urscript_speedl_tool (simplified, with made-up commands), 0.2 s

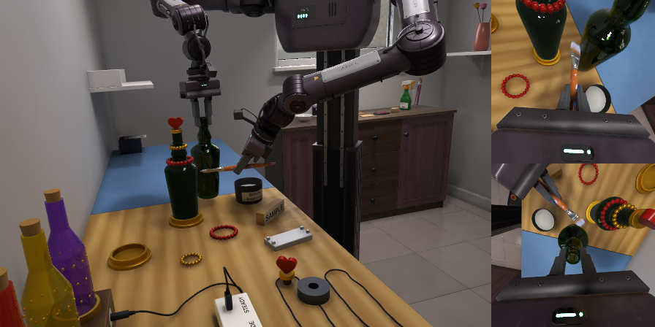R -135 162 1060, 0 100 1, -82 1 -58, 26. L -36 292 994, -56 78 28, 19 -20 96, 10. Base. Camera 429, -2 27 96, 100 6 0

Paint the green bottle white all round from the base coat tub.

right: speedl(in_tool([0.000, 0.000, 0.000, 0.00, 0.00, 0.00]), a=5)
right: rq_move(255)
left: speedl(in_tool([0.050, 0.008, -0.072, 0.00, 0.00, 0.00]), a=5)
left: rq_move(255)
set_base([0.000, 0.000, 0.00])
